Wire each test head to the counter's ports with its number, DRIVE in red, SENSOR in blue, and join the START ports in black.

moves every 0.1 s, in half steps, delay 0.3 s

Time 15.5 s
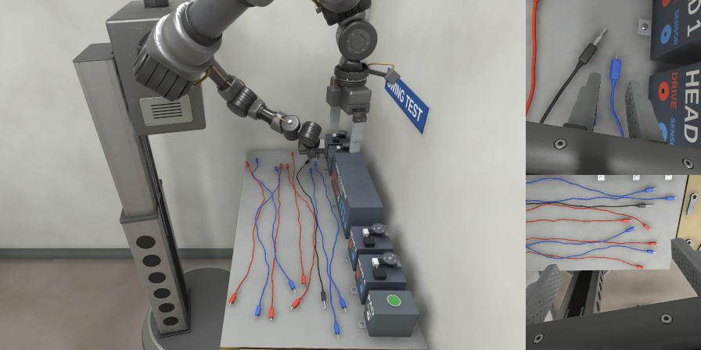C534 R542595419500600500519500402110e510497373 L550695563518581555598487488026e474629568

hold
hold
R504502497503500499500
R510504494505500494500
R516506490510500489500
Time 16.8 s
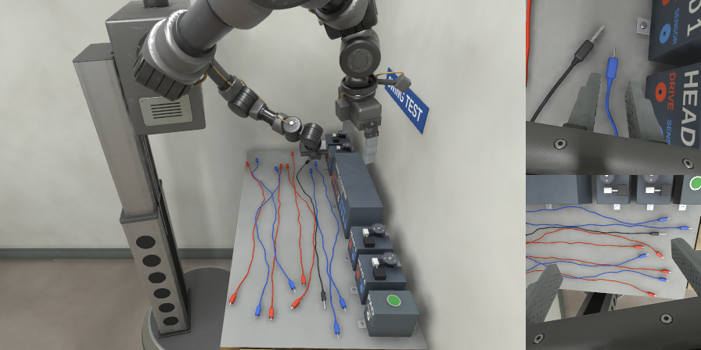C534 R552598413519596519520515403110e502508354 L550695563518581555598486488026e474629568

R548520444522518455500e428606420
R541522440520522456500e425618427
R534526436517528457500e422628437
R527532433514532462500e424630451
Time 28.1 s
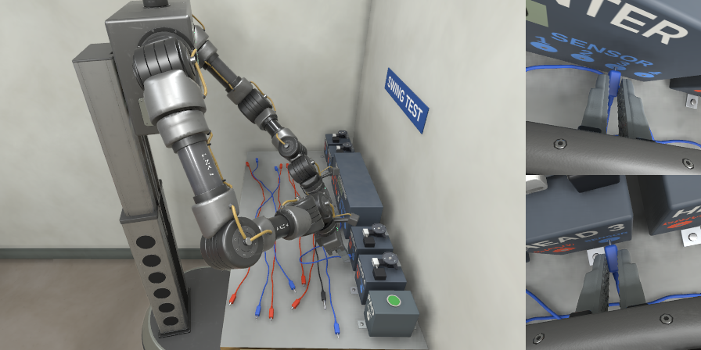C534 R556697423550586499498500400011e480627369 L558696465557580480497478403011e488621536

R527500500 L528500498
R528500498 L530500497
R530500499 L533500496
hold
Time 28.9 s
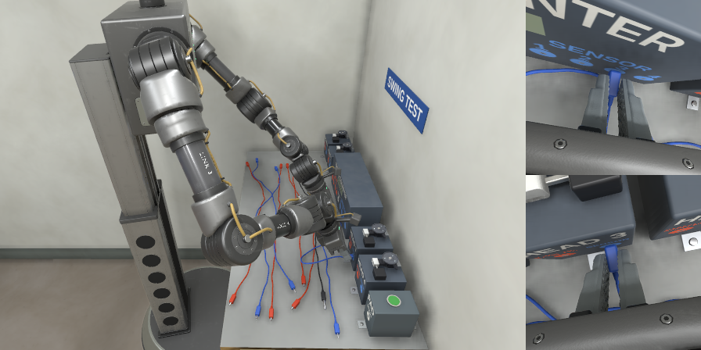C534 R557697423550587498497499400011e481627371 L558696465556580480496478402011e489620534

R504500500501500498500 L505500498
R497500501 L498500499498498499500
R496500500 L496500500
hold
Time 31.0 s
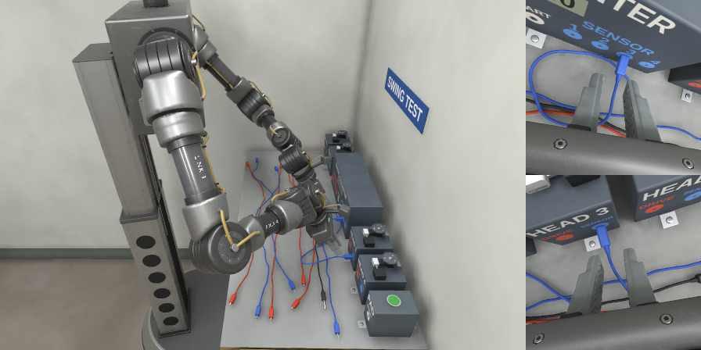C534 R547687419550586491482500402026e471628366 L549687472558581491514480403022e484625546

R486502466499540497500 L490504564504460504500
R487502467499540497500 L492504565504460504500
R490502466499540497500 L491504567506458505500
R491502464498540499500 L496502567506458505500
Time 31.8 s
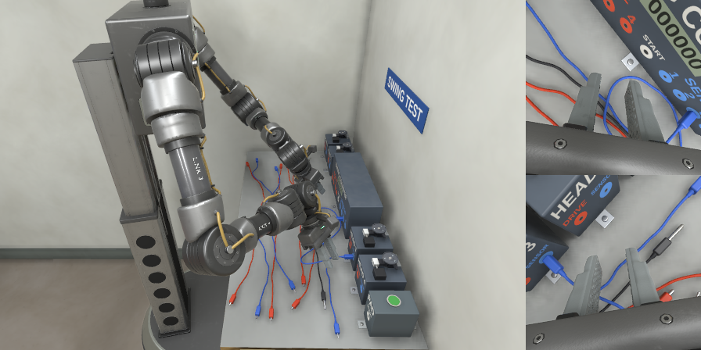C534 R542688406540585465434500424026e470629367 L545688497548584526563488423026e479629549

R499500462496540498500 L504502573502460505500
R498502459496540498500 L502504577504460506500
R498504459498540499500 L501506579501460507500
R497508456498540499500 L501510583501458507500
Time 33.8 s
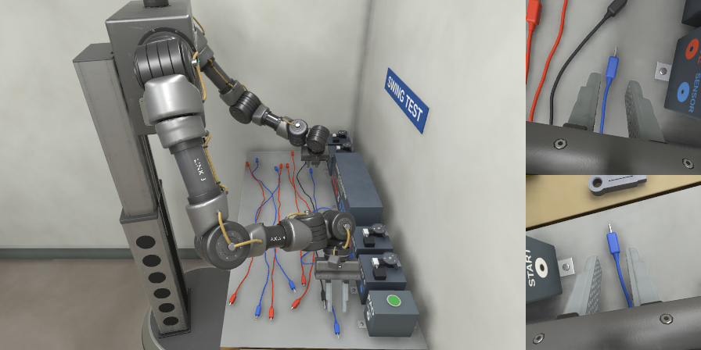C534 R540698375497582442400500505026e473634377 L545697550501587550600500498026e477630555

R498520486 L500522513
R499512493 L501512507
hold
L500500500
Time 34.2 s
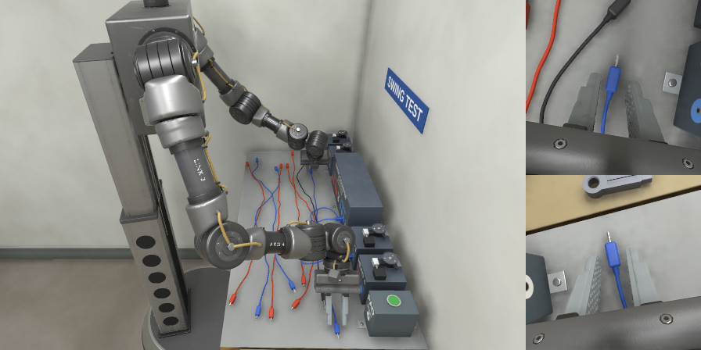C534 R540704371497582442400500505026e472634378 L545704554501587550600500498026e477630554

R500498500500500500474 L498500499500500500474
hold
R503498499
hold
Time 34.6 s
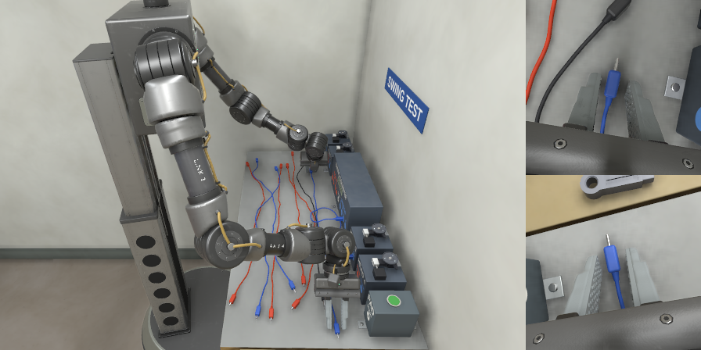C534 R540705371497582442400500505026e472634378 L545705554501587550600500498026e477630554

hold
hold
R500476500500488500500 L500476500496512500500
R498452504500474500500 L500454500490526502500
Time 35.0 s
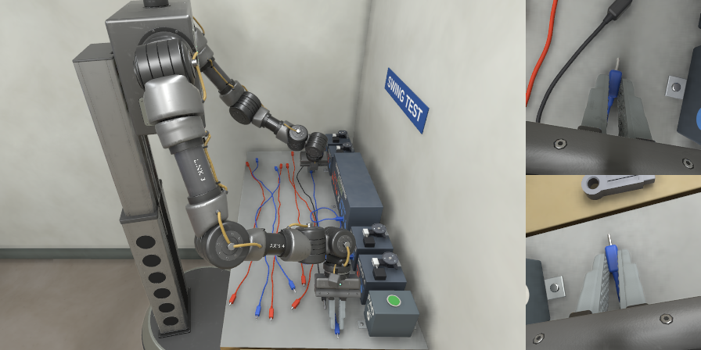C534 R540705370497582442400500505011e473634378 L545705554501587550600500498011e477630554

R498438517500462500500 L499440502487536503500
R496444536500460500500 L497444501487538503500
R498454562500460500500 L497452501487538503500
R502464581502460501500 L498464499487538505500
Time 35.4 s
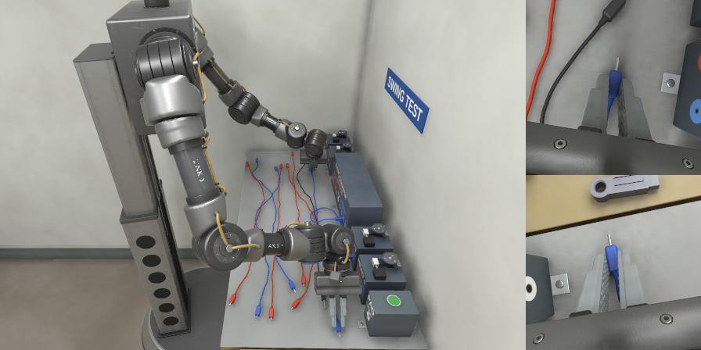C534 R540700371504582443400500494011e469632372 L545700554505589546599500488011e472632560

R503474597502460501500e514496498 L498474499488538505500
R503480606500460500500e523498507 L499480497488540505500
R503484606500460500500e530498511 L498484499491540504500
R503488602500460500500 L496488498494540504500
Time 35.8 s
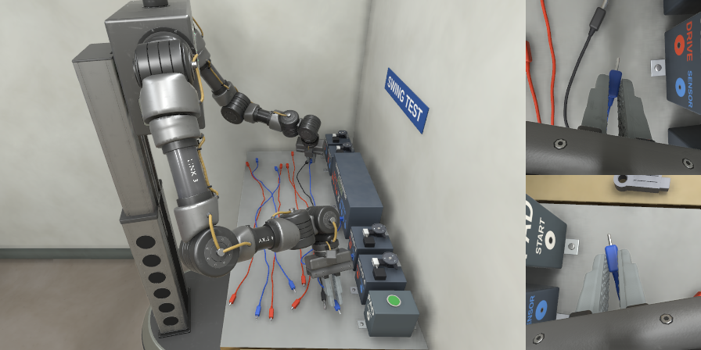C534 R540691383519582446405500468011e468630368 L545691554514592536593500463011e465635565

R502492599502458501500 L497490496496540503500
R502496595502460501500 L497494496496540503500
R501496592502460501500 L497496496498540504500
R501498592500460500500 L497498496499542502500e488506496
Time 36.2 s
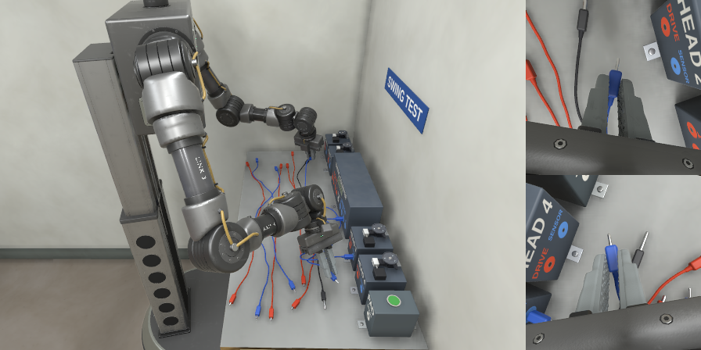C534 R540688403533582452417500444011e475629370 L544688554520594526580500440011e460638564

R502498590500458500500 L498498499500542500500
R502500590500458500500 L498502499500540500500
R502502595502460501500 L498502499500540500500
R500504598502460501500 L497502496502540496500
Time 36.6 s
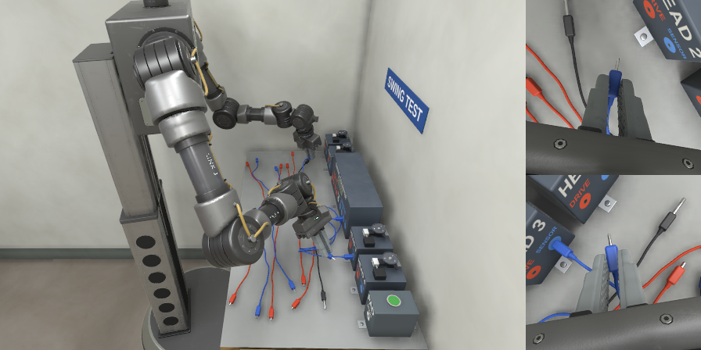C534 R540687421544582463435500424011e483628373 L544687553525595519561500421011e457639564

R501506601500460500500 L496504498501542494500
R500506607500458500500 L496508498503540490500
R502508613500460500500 L498510499502538487500
R502512617501462503500 L499512497504536484500
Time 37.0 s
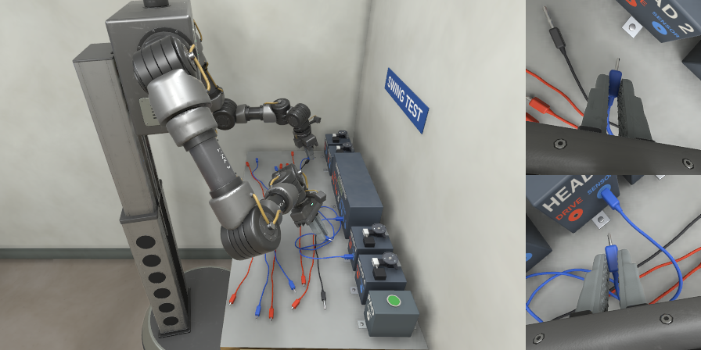C534 R540688439552582476458500409011e493627380 L544688552530594513537500407011e454640564

R508518620502464501500 L502518496503536481500
R512524611502466501500 L506524496501534480500
R527530580500476500500e548482566 L521532497499526484500
R537536543499486502500 L537538498499516488500
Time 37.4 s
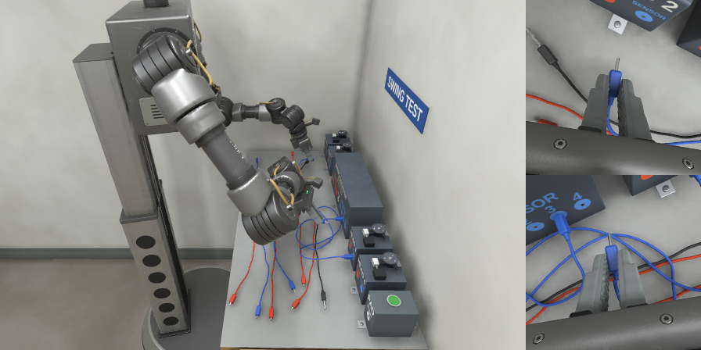C534 R541690460557582490483500401011e502626393 L543690552541591506513500401011e449639574

R531526513 L532528498
R515512501502498501500 L517512497
hold
R498498499
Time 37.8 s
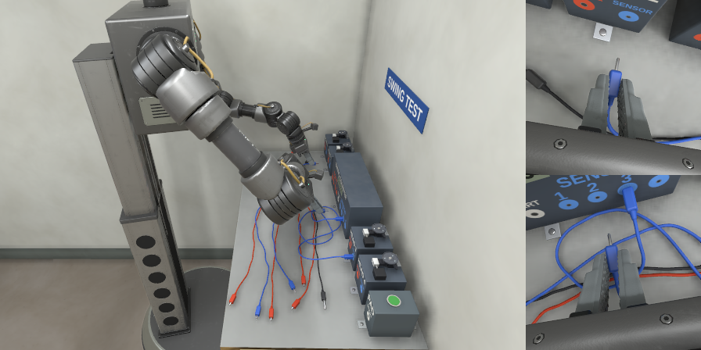C534 R546696474557582498497499400011e509623404 L548696552550587499498500400011e451636580

hold
hold
hold
L501500498
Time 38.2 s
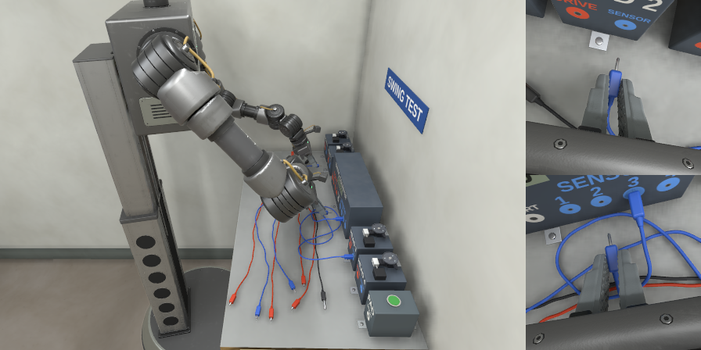C534 R546697474557582499498500400011e509623404 L549697551550587499497500400011e451636579

R500500500 L501500498
hold
hold
hold
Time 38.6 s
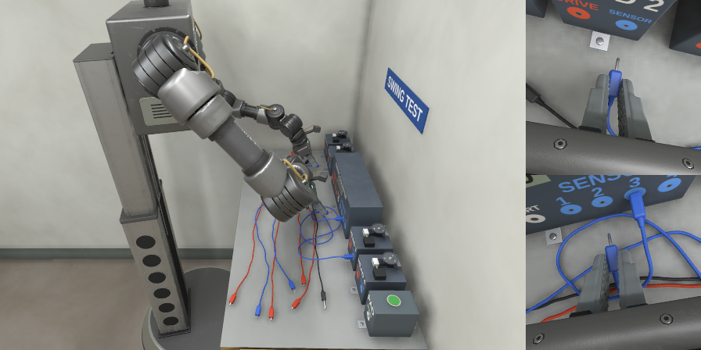C534 R547697474557582499498500400011e509623404 L549697551550587499498500400011e451636579

R513500500 L513500500
R525500499 L525500499
R535500497 L535500497
R534500499 L534500499
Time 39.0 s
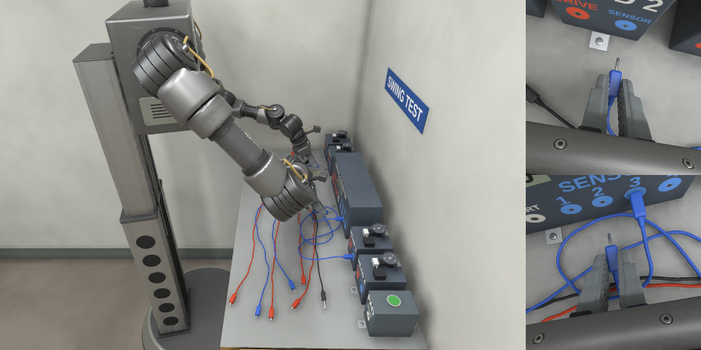C534 R547697474557582499498500400011e509623404 L549697551550587499498500400011e452636579

R530500499 L530498499
R521498502 L521500499
R515500501 L515500501
R513498500 L512500499
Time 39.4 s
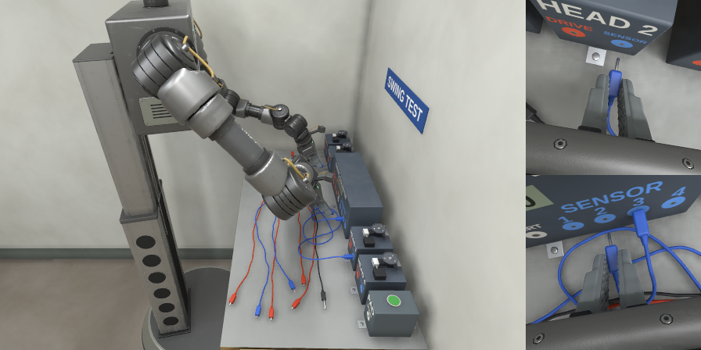C534 R553697474557582499497500400011e511622405 L556697551550587499497500400011e458635577

R512500499 L513498500
R512500499 L515500501
R509500500
hold
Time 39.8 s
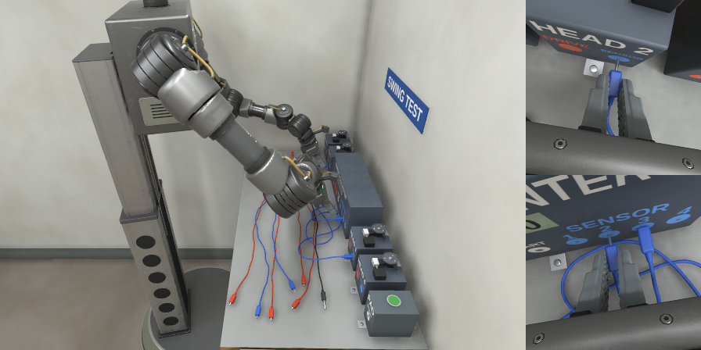C534 R556697474557582499498500400011e511622405 L558697551550587499497500400011e460634576

hold
R512500499499500497500 L511500501499500497500
R520500501 L520500501
R525500499500500496500 L525500499500500496500
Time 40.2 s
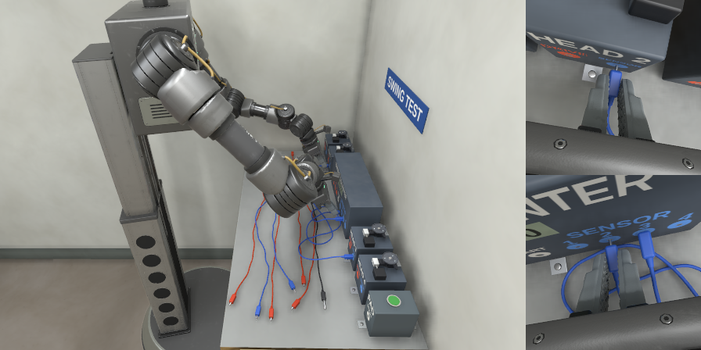C534 R557697474557582499498500400011e511621406 L559697551550587499497500400011e461634576

R527500500500502496500 L527500500
R527500500 L525500499
R527500500 L530500499
R529500501 L531500500
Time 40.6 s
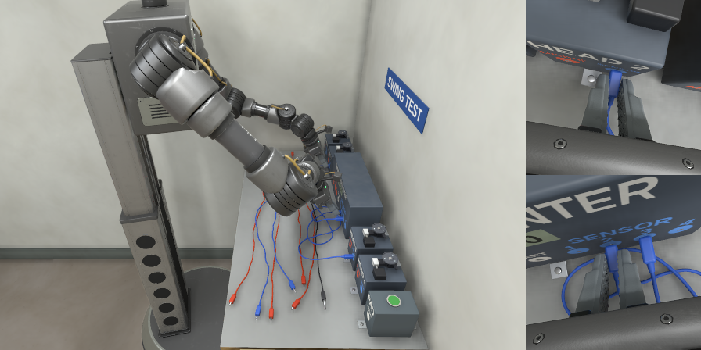C534 R559697474558581499498500400011e512621407 L561697551550587499497500400011e463633575

R531500500 L533500501
hold
hold
L536502500
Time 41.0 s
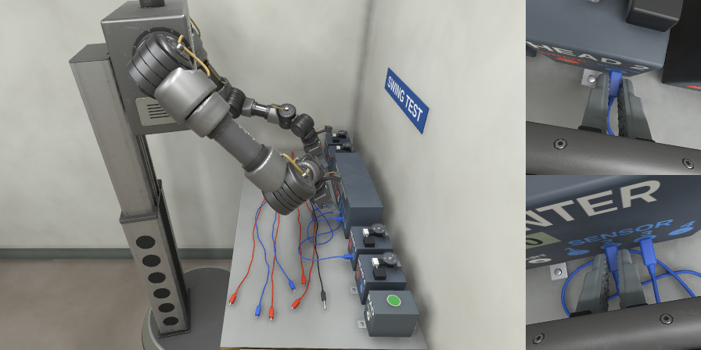C534 R559697474558582498498499400011e512621407 L561697551550587499497501400011e464633574

L538502499499498493500
hold
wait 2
R522500500502502496500 L530502499
R515500501e510492498 L518500500497498496500
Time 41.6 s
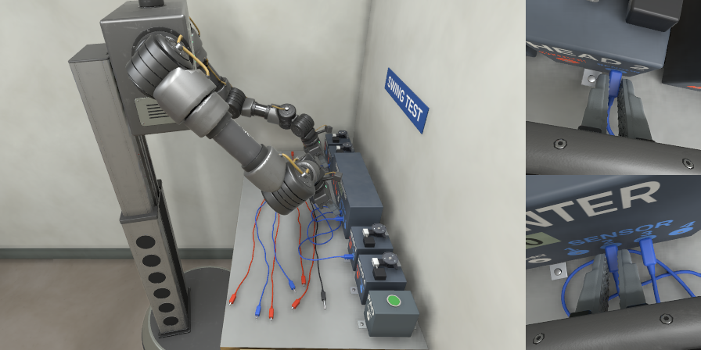C534 R559697474557582498498499400011e512621407 L561697551550587499497501400011e464633574

R506500501501502498500e506494496 L506500501498500499500
R497498501500500500500e502498496 L497500501
hold
L498500499
R497498501 L497500501500498500500
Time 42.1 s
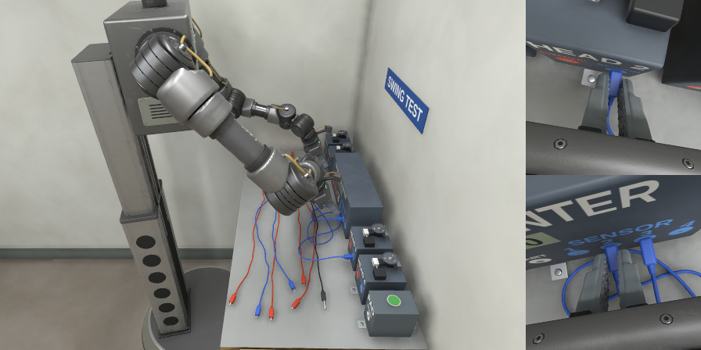C534 R559697474557582498497500400011e512621406 L561697551550587499497500400011e462634575

hold
hold
hold
R497498501500500500511 L497500501500500500511
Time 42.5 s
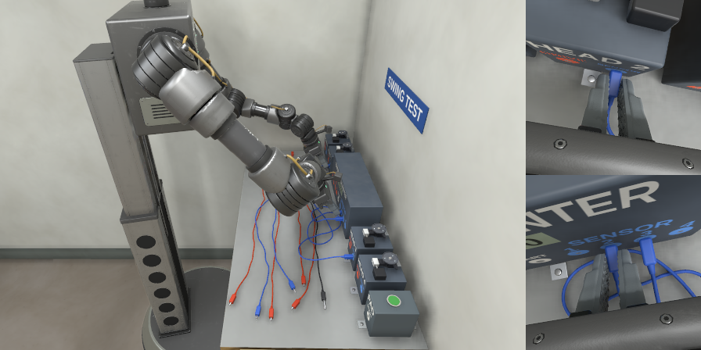C534 R559697474557582498497500400011e512621406 L561697551550586499497500400011e462634575

R496498500
hold
hold
hold
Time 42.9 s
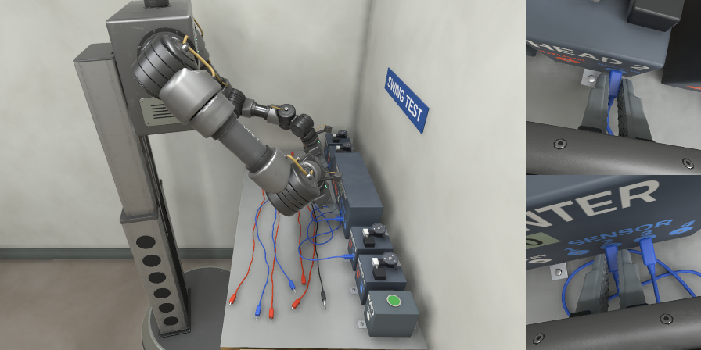C534 R559697474558582498497500400011e512621406 L561697551550586499497500400011e462634575

hold
R491486500 L494492499
R471460499 L483476498
R452444480500506496500 L470458503500498500500
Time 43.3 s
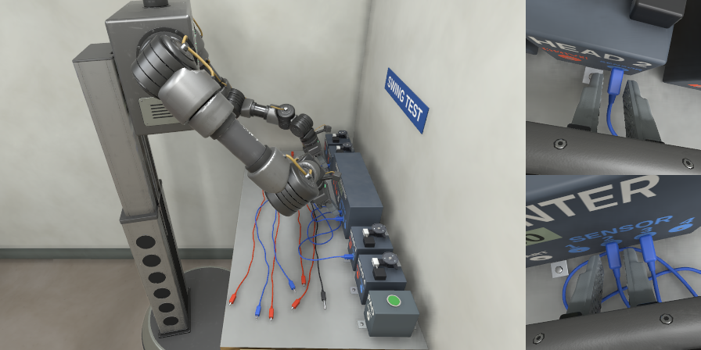C534 R558697474558582498497500400022e512621406 L560697551550586499497500400022e461634575

R440450446498516486500 L460448505500492500500
R445470413497526479504 L458456508500484500504e464510509
R453490396496532476500 L466472510500478500500
R469502395496536480500 L476488513500474500500
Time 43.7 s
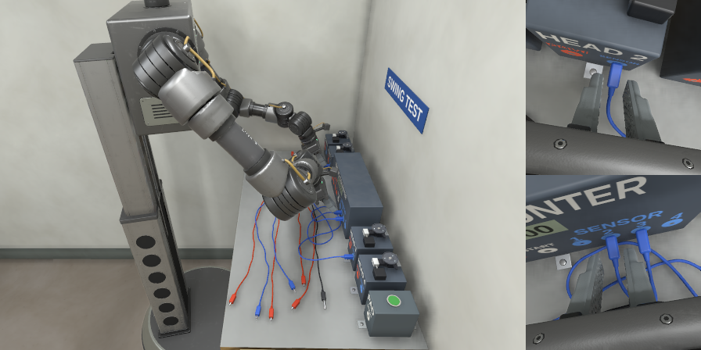C534 R552689472559581497495500400022e509622400 L556692551550587499498500400022e456636577

R479506403497540487500 L480500513499472502500
R484504411496542494500 L484502514500472500500
R485502419497544496500 L485502513500472500500
R485502426498544499500 L485502513500472500500
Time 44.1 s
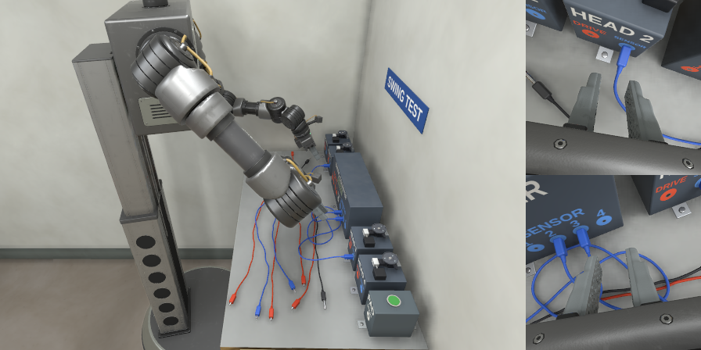C534 R544687453567572483475500403026e511617391 L550687553550587506513500401026e451637578

R490502430500544500500 L488502514500472500500
R491502433502542501500 L490504515502472501500
R492502436503542504500 L493502514502472501500
R490504439503542504500 L493502514500470500500
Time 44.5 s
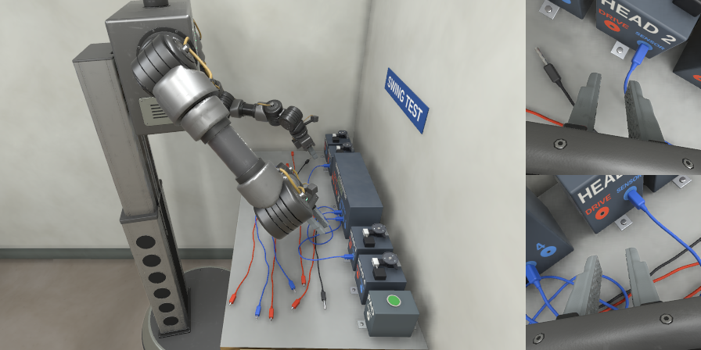C534 R542688438561571463448500414026e503622385 L547687556547587515531500405026e450637578

R489506441504542504500 L493500514500470500500
R489508445505540503500 L495500515500472500500
R491510446507542504500 L495500515500472500500
R490512448509542504500 L496502516500472500500
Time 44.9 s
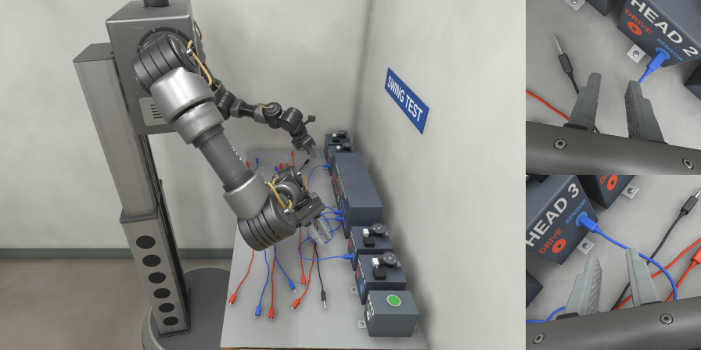C534 R540688426546573449426500432026e494626382 L546688559544587524549500413026e452636579

R490512453511540505500 L496504516500472500500
R489512454511540505500 L494506517500472500500
R490514457512540504500 L492510516500472500500
R490514457512540504500 L491516518500472500500
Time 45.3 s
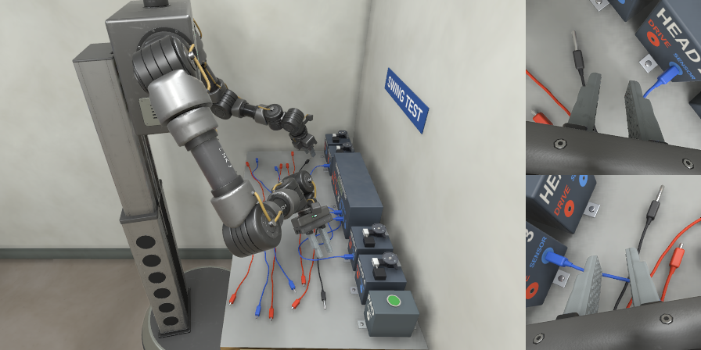C534 R538690416529577443411500455026e486630380 L545688562538587532564500423026e455635579

R490516457513540502500 L489522521500472500500
R492516458513540502500 L485528522502472501500
R492516458513540500500 L485530522502474501500
R494512468512530499500 L488526516500480500500
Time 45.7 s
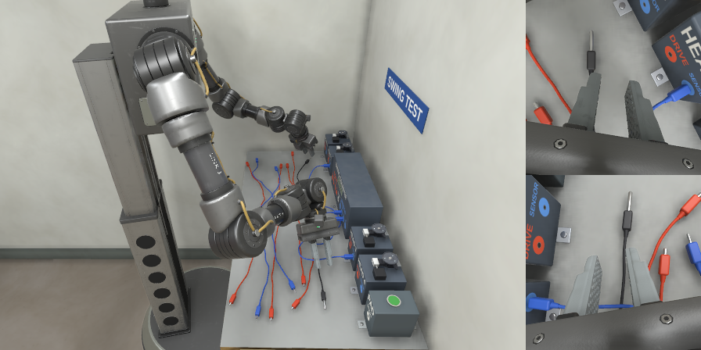C534 R536693407511582444402500480026e479634382 L543690565531587538577500437026e457634579

R494506481506516501500 L493514510
L496504503500496500500
hold
R502500501498500499500
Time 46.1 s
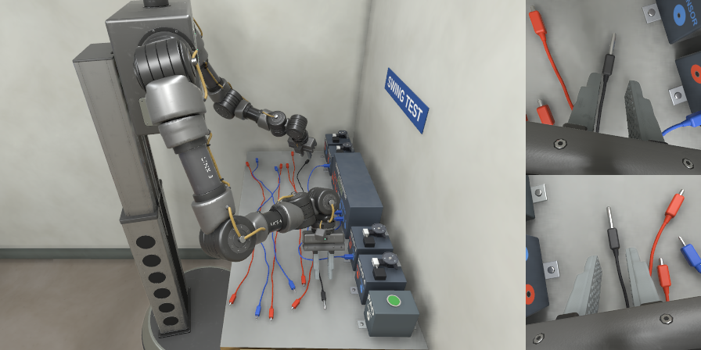C534 R535696400498587450400500504026e474636383 L541696569525587543586500449026e458635578

hold
hold
hold
hold
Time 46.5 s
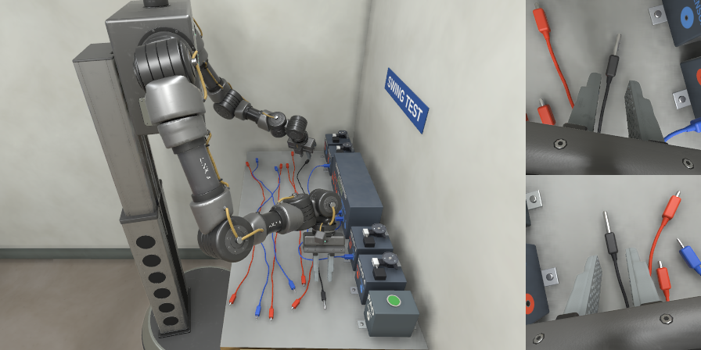C534 R535696400498586450400500504026e474636384 L540696569524587543587501450026e458635578

R500498500
hold
R500498500
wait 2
R498516490501502498500 L502516510500502500500
R498534481501504498500 L506532519501504498500
R497542479 L509542522500504500500
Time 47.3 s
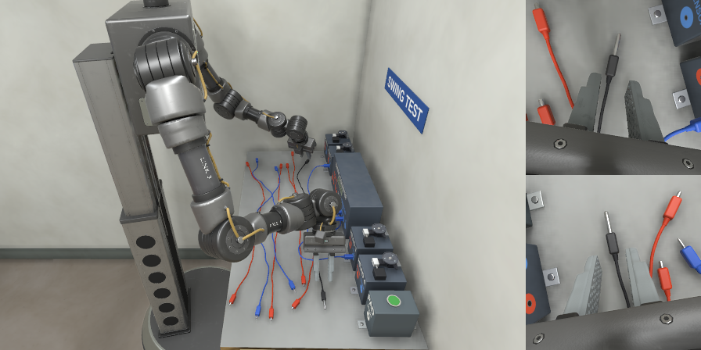C534 R535696400498586450400500504026e474636383 L541696569524587543587501450026e458635578

R500536482 L509536518498504499500
R499528484 L509530513
R498522486500500500500 L505522512
R497514492 L504512506
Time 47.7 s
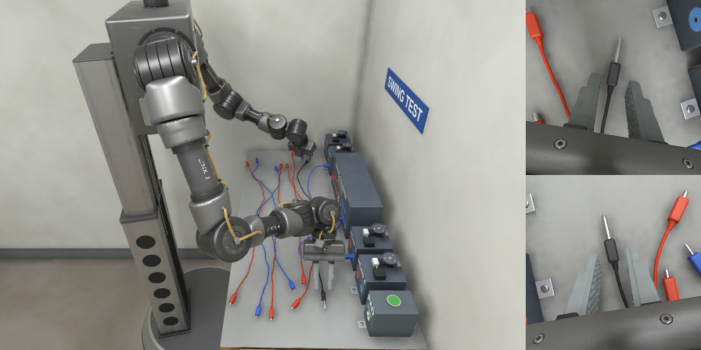C534 R535702396497587450400500506026e472637385 L542702572526587543585500448026e458635576

L501504503
hold
R500500500500500500474 L500500500500500500474
hold
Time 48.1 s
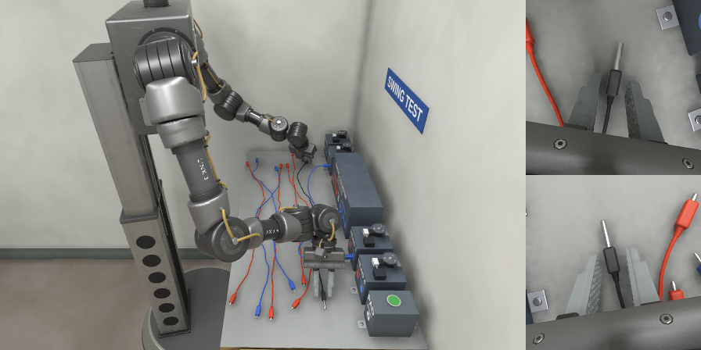C534 R535705394497587450400500506026e471638385 L543705574526587542585500448026e458635575

L499500502
hold
hold
hold
hold
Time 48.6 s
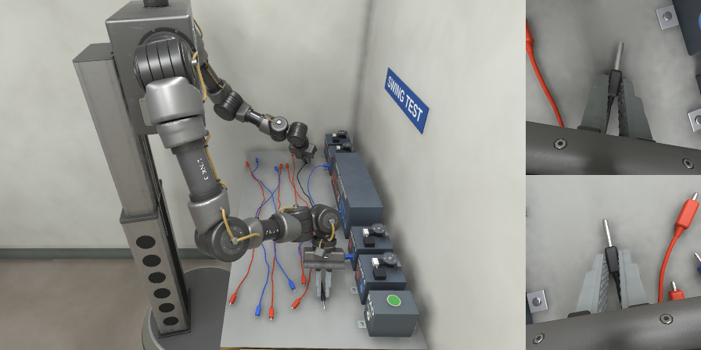C534 R535705394497587450400500506011e471638385 L543705574526587542585500448011e458635575

hold
R502476501499488502500 L500482500502506501500
R500452500501474503500 L499464497502512501500
R500438496501464503500 L500446491500520500500
R499444493501462503500 L497442479500524500500
R500454487498460504500e475486461 L498446459500528500500
